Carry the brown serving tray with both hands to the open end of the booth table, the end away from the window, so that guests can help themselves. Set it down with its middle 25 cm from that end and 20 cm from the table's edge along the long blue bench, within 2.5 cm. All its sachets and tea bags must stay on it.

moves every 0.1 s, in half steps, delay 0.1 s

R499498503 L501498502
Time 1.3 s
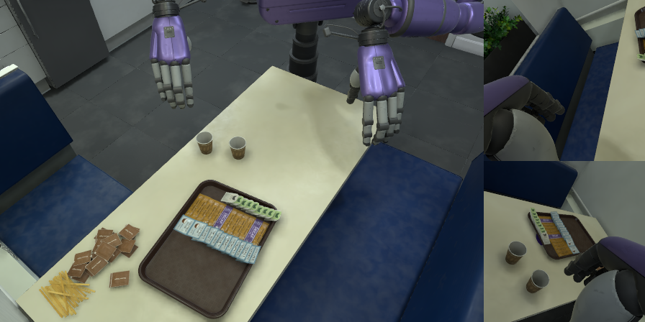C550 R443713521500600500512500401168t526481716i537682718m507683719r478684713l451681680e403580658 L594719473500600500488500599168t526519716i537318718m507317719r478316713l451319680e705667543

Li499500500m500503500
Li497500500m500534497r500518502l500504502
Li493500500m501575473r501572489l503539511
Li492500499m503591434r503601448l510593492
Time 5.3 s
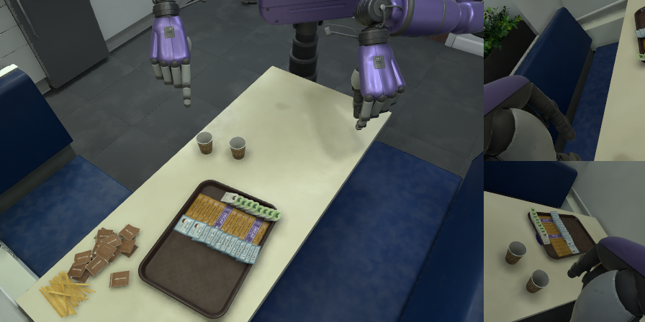C550 R443713521500600500511500401122t526481716i527682717m511576630r483570617l462568610e404580658 L594719474500600500488500599006t526442718i537391721m510429612r483435604l463434595e705667543

Rt494511502i506488504m499499494l502500495 Li500502499
Rt493530505i506488504m499499494r500500494l501500495 Li500502499
Ri506488504m500499494r500499495l501500495
Rt500527503i505488503m500499494r500499496l500500495
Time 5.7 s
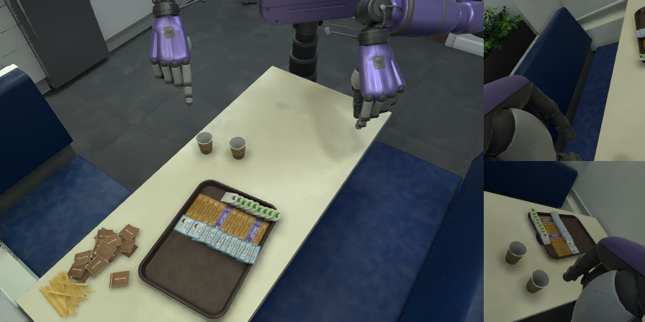C550 R443713521500600500512500401088t519507721i535666723m510575622r482569609l463568603e403580658 L594719474500600500488500599004t526442718i537394720m510429612r483435604l463434595e705667543

Rt503526501i505488502m500499495r500498496l501500496
Rt504525501i503488502m500498496r500498496l501499496
Rt503521500i501488501m500498496r500498496l501499497
Rt502514499i499488501m500498496l501499497
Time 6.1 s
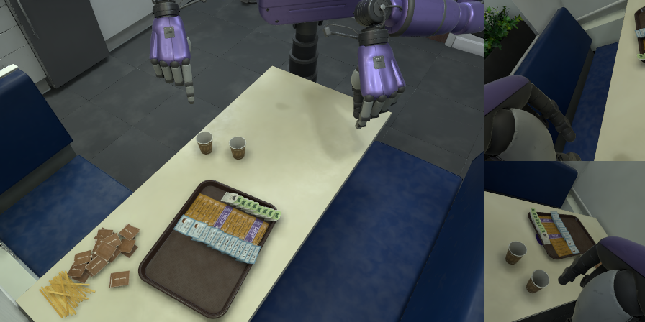C550 R443713521500600500512500401048t523538722i540651725m510573615r483567604l462567597e403580658 L594719474500600500488500599004t526442718i537394720m510429612r483435604l463434595e705667543

Rt501508499i499488501m500498496
Rt501506499i499488500
Rt501506499i499488500m500499499
Rt501506499i499488500
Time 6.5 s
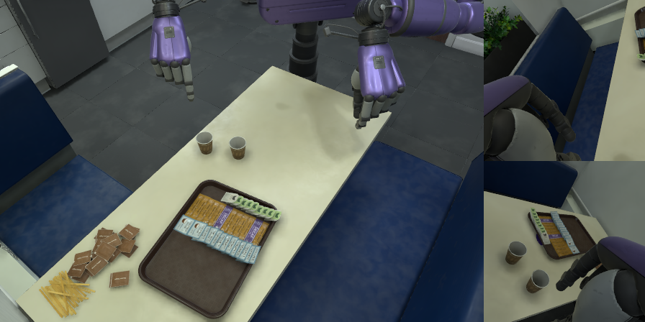C550 R443713521500600500512500401028t524548721i538633726m510571612r483566603l462566596e403580658 L594719474500600500488500599004t526442718i537394720m510429612r483435604l463434595e705667543

Rt501506498i499489499
Rt501505498i500495499
R498496505t501505498i500498499
R499494507i500495499
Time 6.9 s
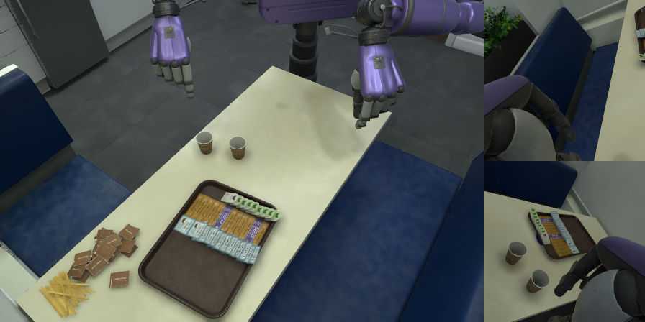C550 R443713521500600500512500401015t526556718i538624725m510571612r483566603l462566596e403580658 L594719474500600500488500599004t526442718i537394720m510429612r483435604l463434595e705667543

Ri500494499
Rt500501500i499494499
Ri500496499
Ri500497499 L499498503
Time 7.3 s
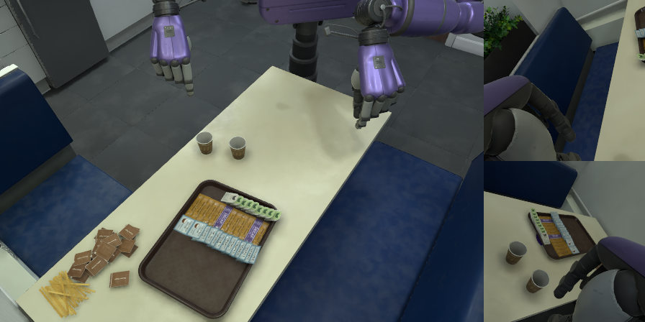C550 R443713521500600500512500401010t526558718i537616724m510571612r483566603l462566596e403580659 L594719474500600500488500599004t526442718i537394720m510429612r483435604l463434595e705667543

R497498499i500497499e489500455 L496496502
R499498492499502498500i500497499e482508451 L492496501
R498498481500506496500i500497499e474516444 L485498500499502503500
R500498470499508494500i500497499e463526433 L475500498501504506500
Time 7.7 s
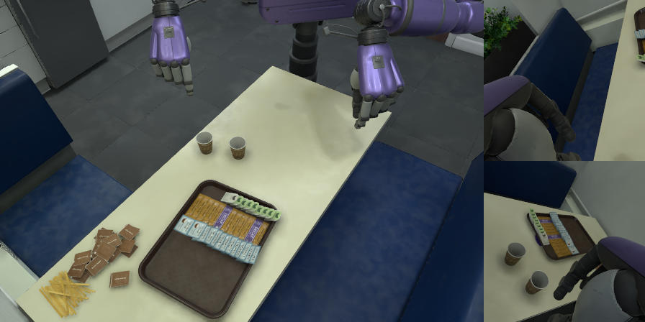C550 R443713519502600500509500400007t526558718i537612722m510571612r483566603l462566596e400582657 L592718473499600500489500599004t526442718i537394720m510429612r483435604l463434595e704667542

R504496453499512492500i499497499e448542422 L465498495501504508500
R504498442501514491500e437558412 L456496493499504509500
R503500429500516489500i500498499e450550397 L444498491499506509500
R503498414496518486500i500498499e476526386 L436498488500508511500
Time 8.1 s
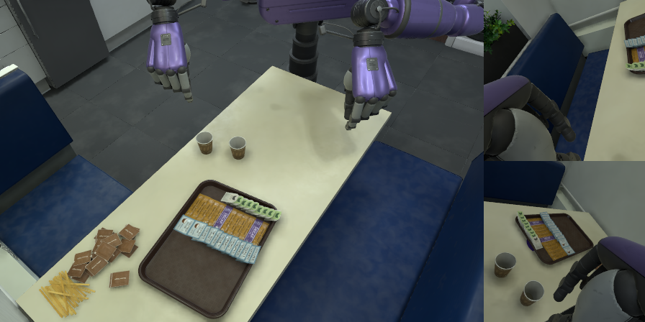C550 R444713506509600501498501400006t526558718i537609721m510571612r483566603l462566596e390592645 L582718471493600501493498600004t526442718i537394720m510429612r483435604l463434595e699669541

R508496405496520486500i500498499 L434496487499506513500
R509498403495518487500i500498499e480538380 L432496488499506513500
R508498405493518488500e460574391 L430496488498506512500
R505498413493516488500e456588401 L434494489497504512500
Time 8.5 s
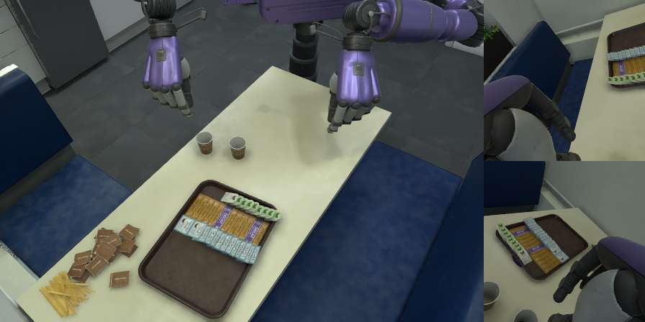C550 R447713484518598501484504401004t526558718i537606720m510571612r483566603l462566596e385600625 L567718468486599504498496600005t526442718i537394720m510429612r483435604l463434595e690672538

R504496418491516489500e467582407 L440494491496504510500
R505496420491516489500e494546409 L443494489497506512500
R507498419493516488500 L439496489498506512500
R507498414493516488500 L436496488498504512500
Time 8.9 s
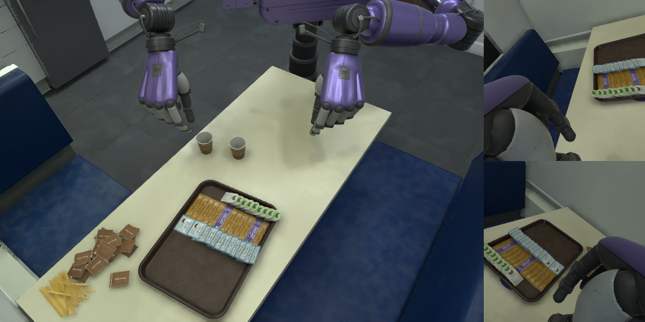C550 R449713465526597499473506404004t526558718i537606720m510571612r483566603l462566596e382609609 L553717465479598504503496600005t526442718i537394720m510429612r483435604l463434595e682673537

R507498410491518489500 L433498490498504512500e459522496
R508498405490520487500 L430496488497506512500e455520495
R510498400492520486500 L427492487497506514500e455522497
R508498397492522486500 L425492486497506514500e454524498
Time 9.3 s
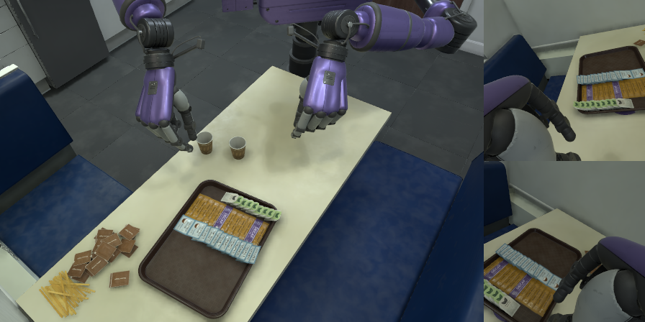C550 R451713446533594495463508408004t526558718i537606720m510571612r483566603l462566596e388607596 L539716462473596506507496600005t526442718i537394720m510429612r483435604l463434595e674675536

R507498395492522486500 L422494485497506514500e454506498
R509498394491522489500 L422496485497504514500e461480499
R509496394491522489500 L422490485495504515500e463466500
R513496397491522489500 L425490486495504515500e457464501
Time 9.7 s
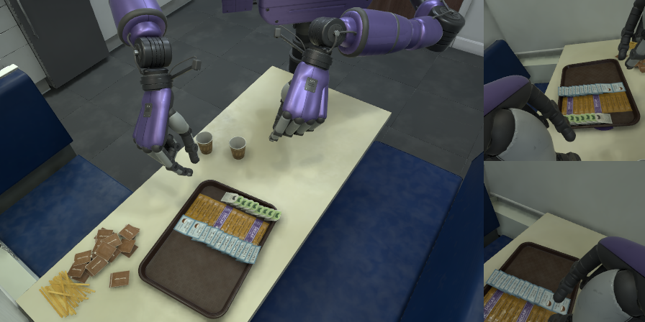C550 R454713420543590490449514415004t526558718i537606720m510571612r483566603l462566596e401609573 L519716458464593509514495599005t526442718i537394720m510429612r483435604l463434595e660669535

R510498396491524489500 L427490486495504515500e458466503
R512500395491524489500 L427492486495504515500e454470504
R512500395491522489500 L427492486495504515500e446478506
R512498399492522491500 L428490485497502514500e440502506
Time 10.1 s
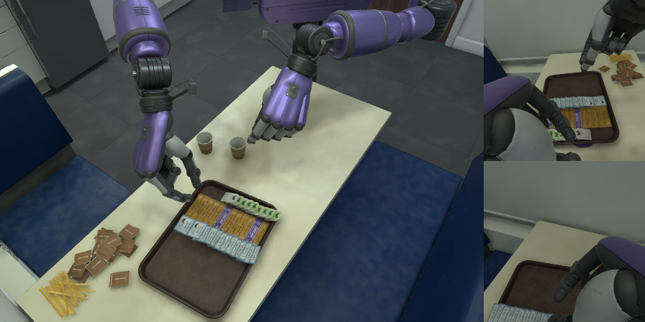C550 R457713396549585482439520424004t526558718i537606720m510571612r483566603l462566596e413615556 L501715455457589512520496598005t526442718i537394720m510429612r483435604l463434595e649659536

R512498406492520492500 L433490485497502512500e438522507
R513498414492516492500 L438494487496502510500e439530509
R513496423491514495500 L443492489495500509500e442526512
R509498435492512497500 L450494495494498507500e444524511
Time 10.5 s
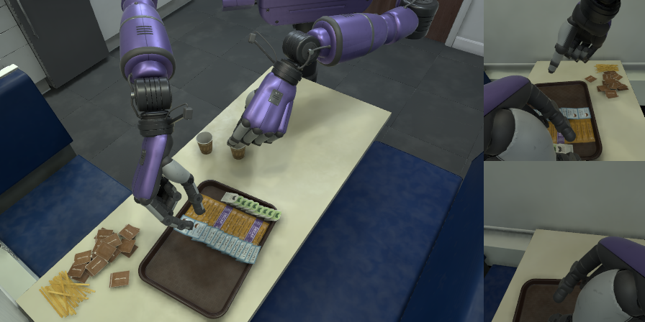C550 R459713376553582477432524431004t526558718i537606720m510571612r483566603l462566596e426624541 L487713451452586514523497597005t526442718i537394720m510429612r483435604l463434595e636661538

R511496443 L457494496496498506500e446522512
R511496454494506501500e556574442 L465496495e451518512
R511498465e542586450 L472498496
R507498475e533586455 L480496498
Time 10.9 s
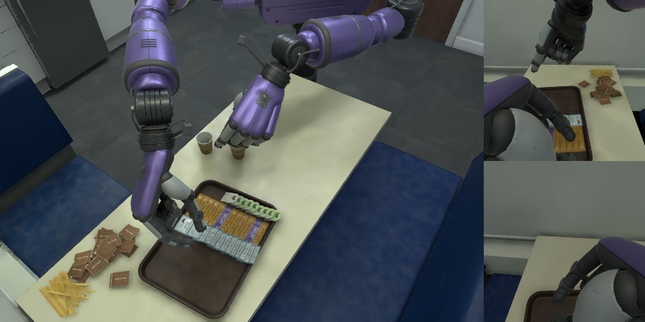C550 R460713364553581474430524433004t526558718i537606720m510571612r483566603l462566596e433635533 L478713450450585514523498597005t526442718i537394720m510429612r483435604l463434595e626662541

R505498485e530574468 L489494500
R504500494e528558473 L494494502
R504500500e530540479
hold
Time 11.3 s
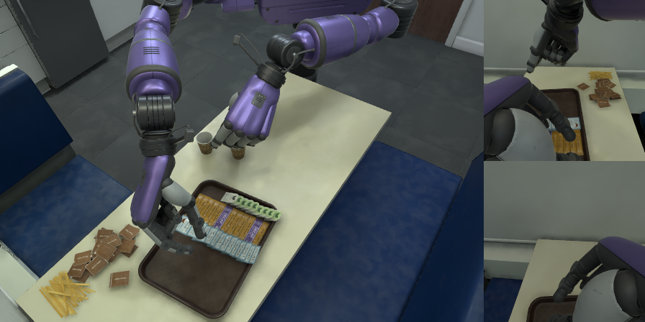C550 R460713362552581473429523433004t526558718i537606720m510571612r483566603l462566596e433641531 L476712449450586513523499597005t526442718i537394720m510429612r483435604l463434595e624661542

L502498504
hold
R501498506 L500500504e484528504
R500510504 L500510504e479556502
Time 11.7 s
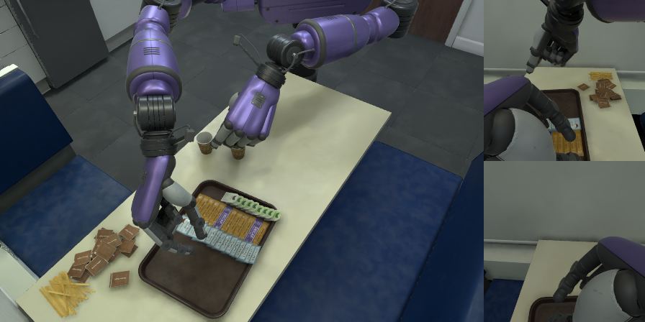C550 R461713361553580472430523433004t526558718i537606720m510571612r483566603l462566596e432641531 L476712449449585512522499597005t526442718i537394720m510429612r483435604l463434595e624662541

R502526504e536552472 L502526504e478582500
R502540504e531562471 L499542503e478598499
R500550504e527572471 L499552503e478608499
R499554503e524576470 L500558504e478610500
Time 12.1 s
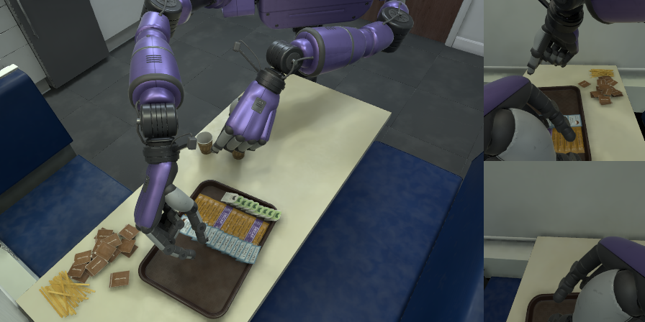C550 R461723361552581473429523433004t526558718i537606720m510571612r483566603l462566596e431648530 L477721449450586512522499598005t526442718i537394720m510429612r483435604l463434595e623680540

R499542503e525568472 L500550504e481592502
R502534506e527564471 L498540505e481578502
R502538506e527566471 L499540507e478576500
R502540504e527566471 L500544504e480574500
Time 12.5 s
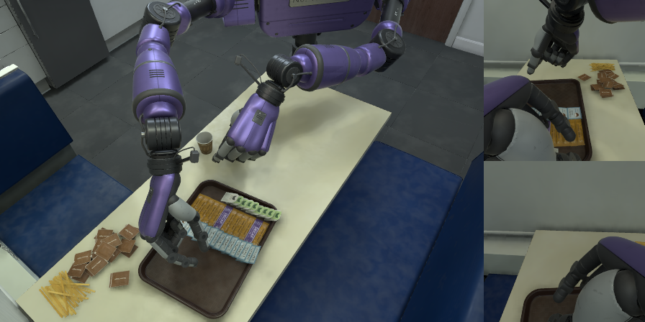C550 R461732361552580472429523433004t526558718i537606720m510571612r483566603l462566596e429655530 L477730449449585512522499597005t526442718i537394720m510429612r483435604l463434595e622694539

R500540504e524566470 L499544503e480572500
R500536504e521566472 L502540504e480570500
R500534504e522564471 L500534504e485562500
R500532504e523560473 L500536504e486556497
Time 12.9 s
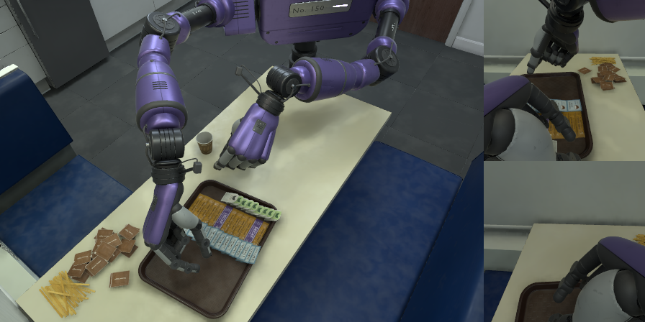C550 R461742361552581472429523433004t526558718i537606720m510571612r483566603l462566596e427665529 L477741449449585512522499597005t526442718i537394720m510429612r483435604l463434595e621713538

R500534504e521560474 L500538504e490554496
R502532504e521560474 L499534503e491552495
R502524504e520556474 L499528503e491546493
R501512506e518550477 L502518504e492538492
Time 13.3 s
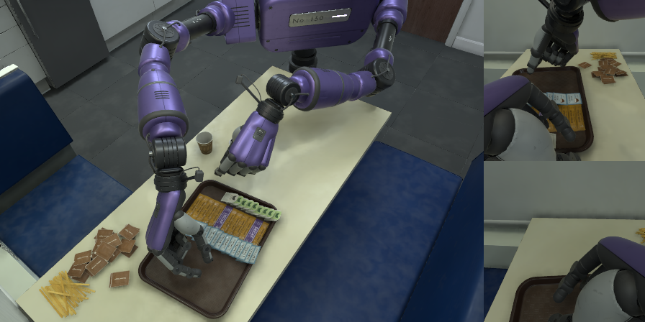C550 R461750361552580472429523433004t526558718i537606720m510571612r483566603l462566596e425670529 L476749449449585512522499597005t526442718i537394720m510429612r483435604l463434595e621722536

Re521536478 Le492522497
R500490504 L500494504
R502488504
hold
